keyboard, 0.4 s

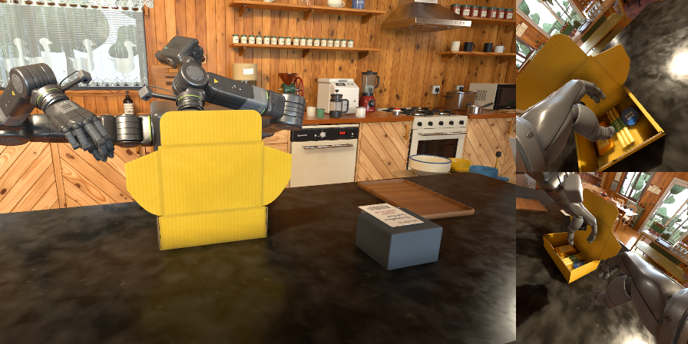R -351 176 774, 33 94 11, 73 -18 -66, 28, tips 15 25 125, 24 68 125, 6 69 125, -10 40 66, -21 39 59. L -156 208 750, 1 100 -5, -19 5 98, 61, tips 15 -9 125, 24 -85 125, 6 -85 125, -10 -40 63, -22 -40 57. Base. Camera 353, 0 27 96, 100 -1 0

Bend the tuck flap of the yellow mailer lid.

R> a7 r15 s47 i9 e10 l6 L> d47 r74 w23 k7 e1 l1 x1 ring 0 0 1 little 0 0 2
